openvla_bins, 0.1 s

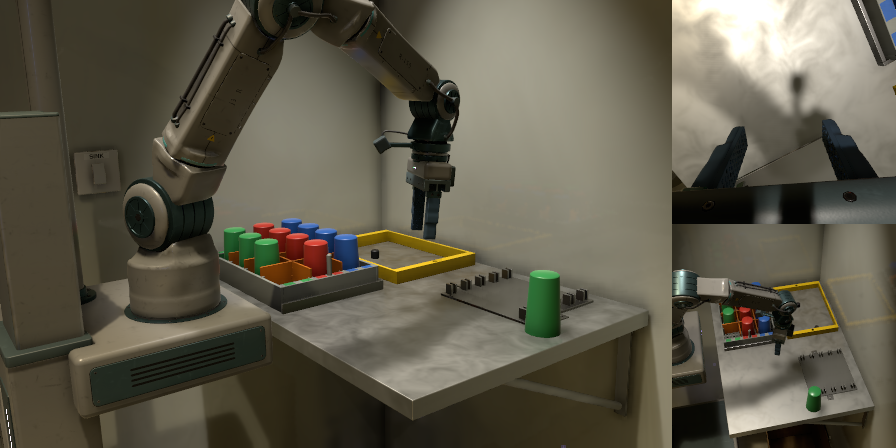R 155 7 1163, -6 98 19, -17 -20 96, 65. Base. Camera 413, -3 -98 -21

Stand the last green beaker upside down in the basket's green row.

144 130 119 128 126 130 150 128 128 128
